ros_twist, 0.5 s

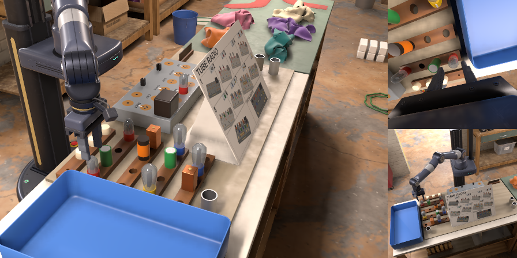R 525 -481 123, 0 2 -100, 11 -99 -1, 44. Base. Camera 1097 -1101 750, -36 74 -57, 89 46 4

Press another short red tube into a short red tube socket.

twist: {linear: {x: -0.004, y: -0.002, z: -0.120}, angular: {x: 0.00, y: 0.00, z: 0.00}}
gripper: {position: 0.044}
cmd_vel: {linear: {x: 0.000, y: 0.000}, angular: {z: 0.000}}
